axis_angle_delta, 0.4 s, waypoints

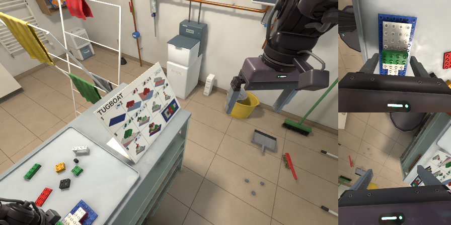R 387 -216 424, 0 0 -100, 0 100 0, 110. L 195 352 65, 0 0 -100, 59 81 0, 77. Base. Camera 132 -2 701, 66 -3 -75, -4 -100 0

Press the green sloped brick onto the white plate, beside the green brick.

right position: -0.1 -0.1 0.0; rotation: 0.61 -0.79 0.02 0.1
left position: 3.0 3.2 3.2; rotation: 0.00 0.00 1.00 14.6
base: 0.0 0.0 0.0
